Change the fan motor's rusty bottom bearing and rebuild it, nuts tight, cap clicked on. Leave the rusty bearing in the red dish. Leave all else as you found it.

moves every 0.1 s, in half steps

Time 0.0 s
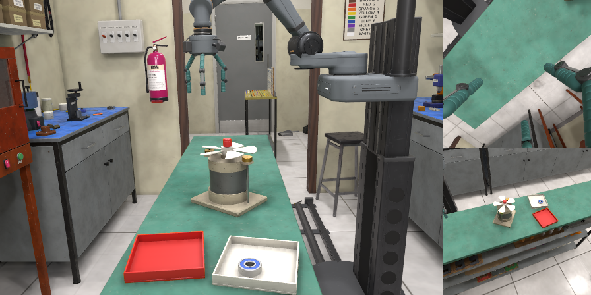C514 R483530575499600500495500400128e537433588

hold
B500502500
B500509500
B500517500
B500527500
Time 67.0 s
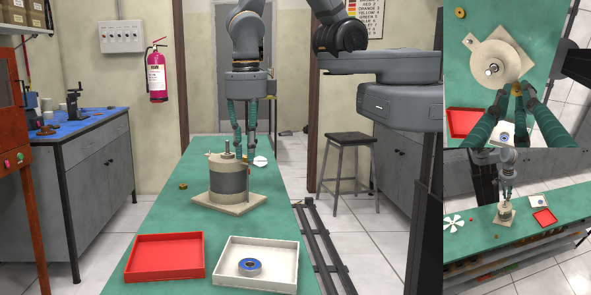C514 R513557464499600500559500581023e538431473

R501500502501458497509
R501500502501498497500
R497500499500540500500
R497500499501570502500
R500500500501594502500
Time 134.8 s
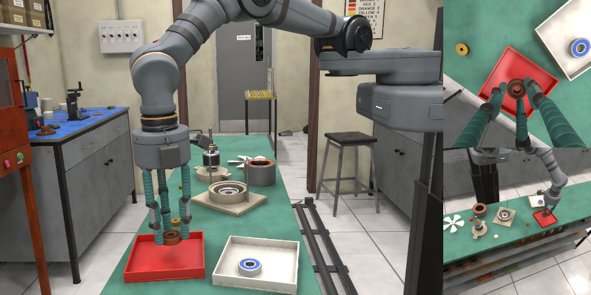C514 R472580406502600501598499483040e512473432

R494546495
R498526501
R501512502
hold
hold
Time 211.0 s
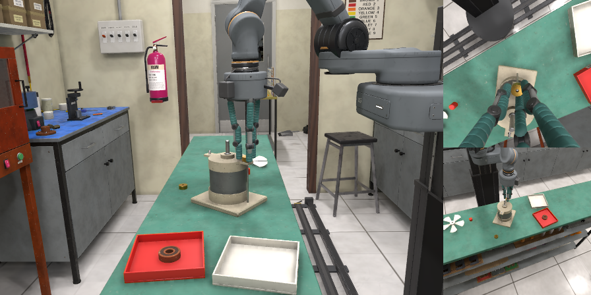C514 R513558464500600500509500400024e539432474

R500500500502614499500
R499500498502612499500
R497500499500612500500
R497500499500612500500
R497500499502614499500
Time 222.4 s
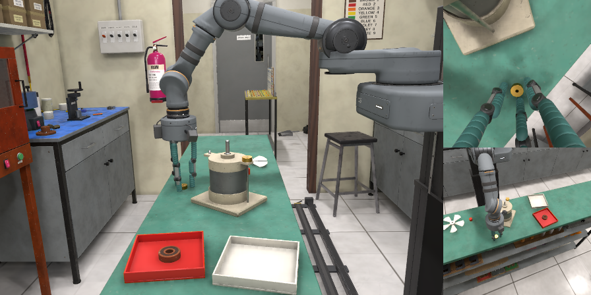C514 R467589502500600500470500405039e507472498

R500500500500500500481
hold
hold
hold
hold
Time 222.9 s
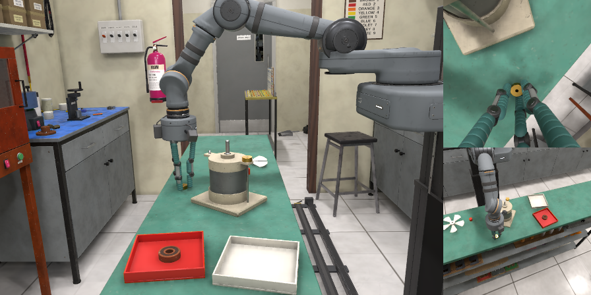C514 R467589502500600500470500405024e507472498

hold
hold
R500500500500500500495
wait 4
R500492500
R500482500500498500500
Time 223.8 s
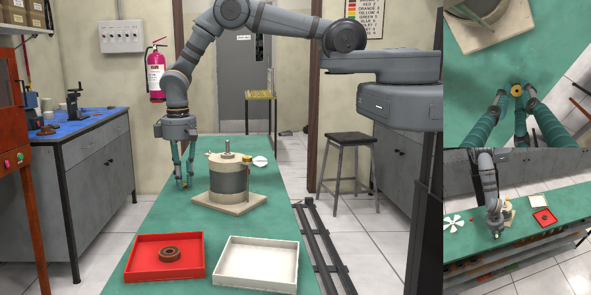C514 R467588502500600500470500405024e508471498

R502468499500484500500
R504456499500466500500
R506444494499440498500
R512438490499416498500
R517438486499400498500
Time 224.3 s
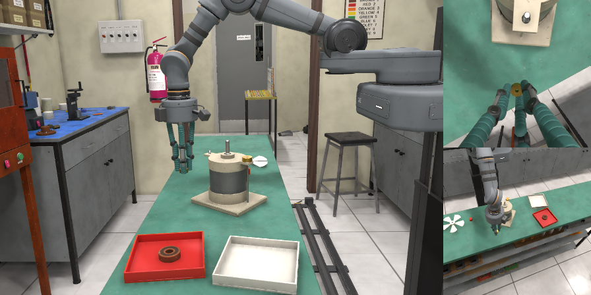C514 R469574501499600500521500402024e512462497

R520438483499392498500e535458497
R523440480499388498500
R525442480497386499500
R528446476497388499500
R531448471499388498500
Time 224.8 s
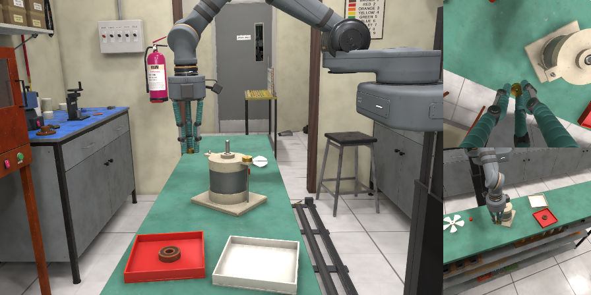C514 R476559495499600500595501468024e522449496

R533450471499388498500
R535450470499388498500
R535454470499388498500
R537458470499388498500
R533468473499398498500
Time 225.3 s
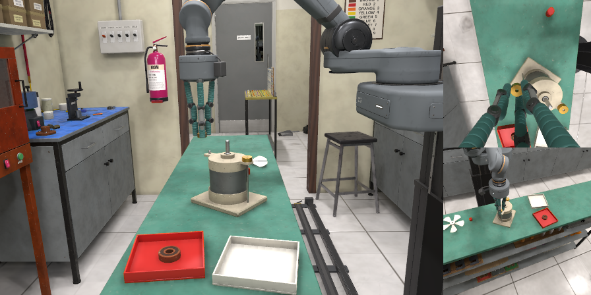C514 R485546487499600500576501565024e532439492

R526476477499412498500
R517488482499436498500
R511496488500460500500
R506500494500480500500
hold
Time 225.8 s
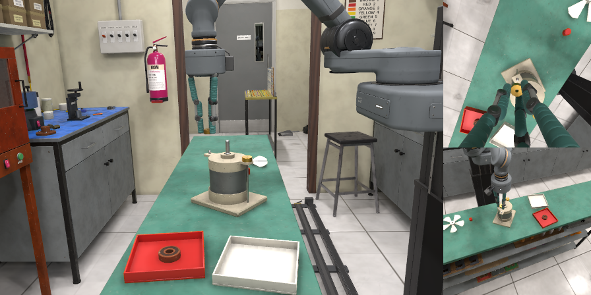C514 R489544483500600500542500591024e537436490

hold
hold
R499518503
R501536502
R501550502
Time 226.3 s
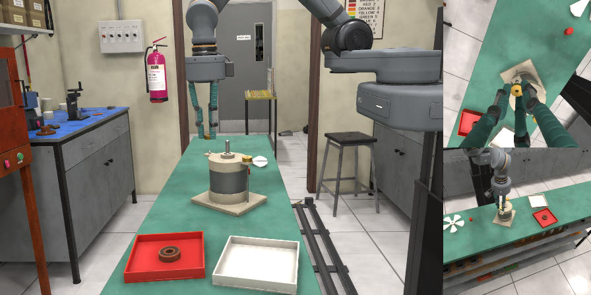C514 R489549484500600500542500591024e535437490

R501552502
R500540500
R500522500
R500512500
R500510500
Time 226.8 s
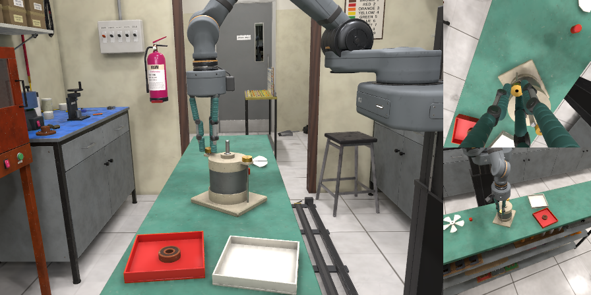C514 R489557484500600499542500591024e531442490

R499508503
hold
hold
R498504501500532500500
R498504501500566500500
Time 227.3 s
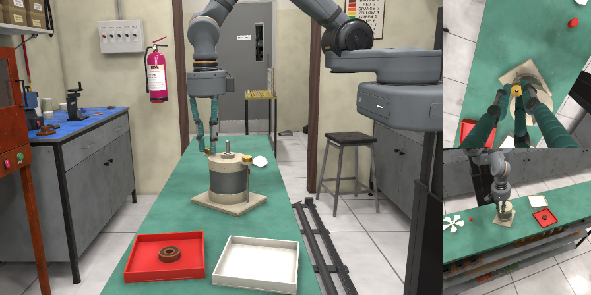C514 R489557484500600500556500583024e531442490

R498504501502592499500
R499504503502608499500
R499504503502612499500e501504502
R499504503502614499500
R499504503502614499500
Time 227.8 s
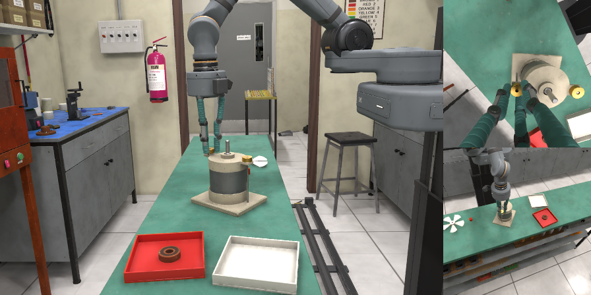C514 R489557484500600499600500500024e530442490

R499504503502614499500
R499504503502614499500
R501504502502616499500
R501504502502614499500
R501504502502614499500
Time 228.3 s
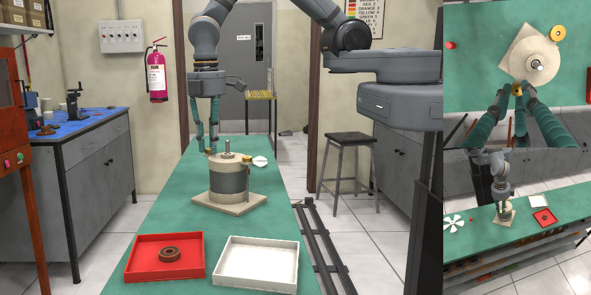C514 R489557484499600499550500413024e530441489

R501504502501614497500
R501504502501614497500
R501504502501614497500
R501504502501616497500
R501504502502614499500
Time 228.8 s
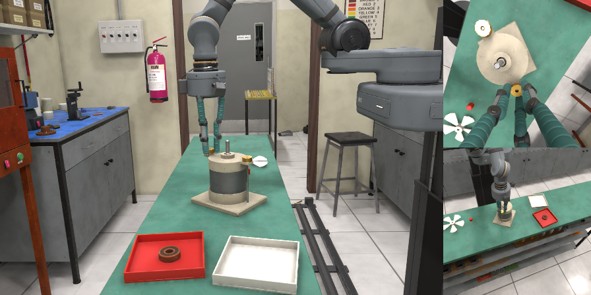C514 R489557484499600500450500414024e529440488

R501504502502614499500
R500504500500614500500
R500504500500614500500
R500502500501614497500e497502499
R500502500502614499500
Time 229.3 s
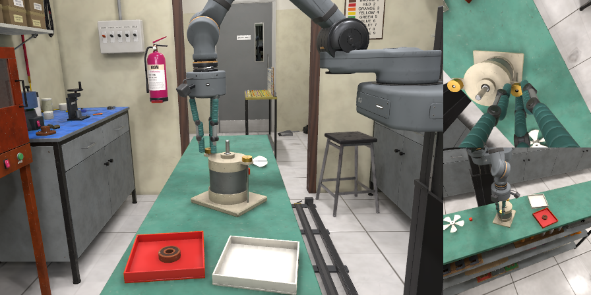C514 R489557484500600500400500500024e528439487

R500502500500614500500
R500502500500614500500
R500502500502614499500
R500502500502612499500
R500502500502598499500
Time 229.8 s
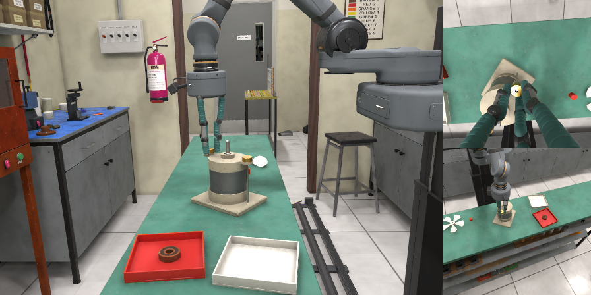C514 R489557484500600499449500586024e527438486

R500502500502578499510
R500502500502542499508
R500502500502502499500
R500500500500462500500
R500500500500430500500
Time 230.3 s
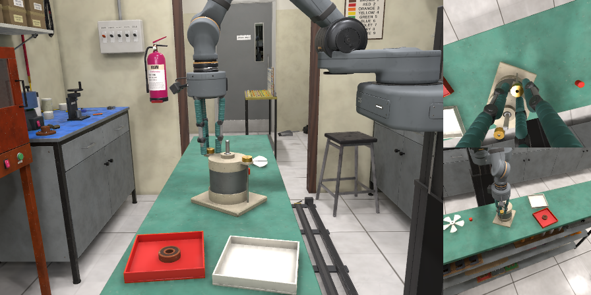C514 R489557484500600500455500589032e527438485

R500500500499406498500
R500500500499392498500
R500500500498388501500
R500500500498388501500
R500500500500388500500
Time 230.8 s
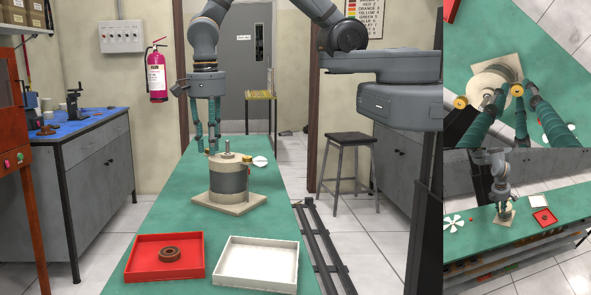C514 R489558484500600500401500511032e527439486

R498500501500388500500
R500500500498388501500e507508510
R501500502497386499500
R501500502497388499500
R500500500500386500500
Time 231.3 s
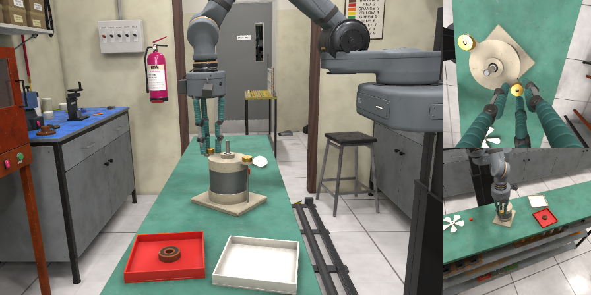C514 R489557484500600500440500420032e529440488

R499502498500386500500
R500500500500388500500
R500500500497386499500
R500500500497386499500
R500500500500388500500
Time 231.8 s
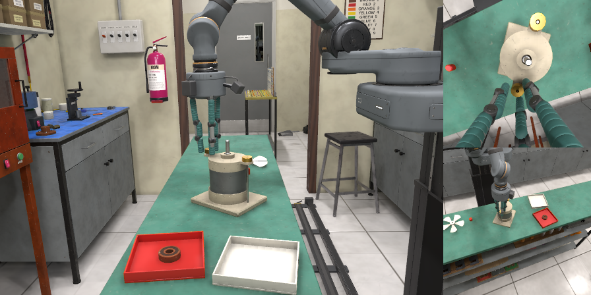C514 R489558484500600500540500408032e529441489

R500500500500388500500
R500500500500388500500
R500500500497388499500
R500500500497386499500
R500500500500388500500
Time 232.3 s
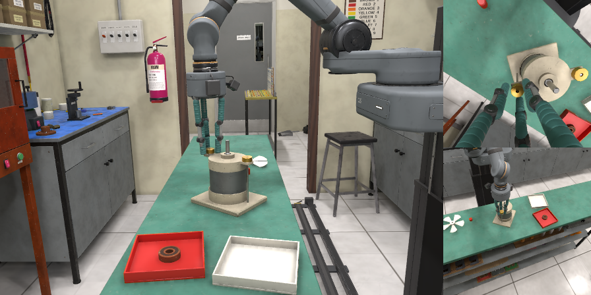C514 R489558484500600500599500488032e530441489

R500500500500388500500
R500500500500388500500
R500500500500388500500
R500500500500390500500
R500500500499398498500
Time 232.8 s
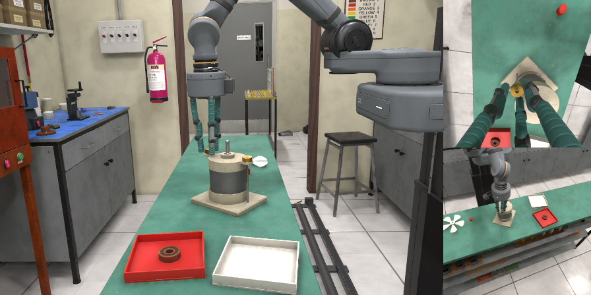C514 R489557484500600500562500579032e530442489

R500500500499416498500
R500500500500450500500
hold
hold
R500500500500500500488
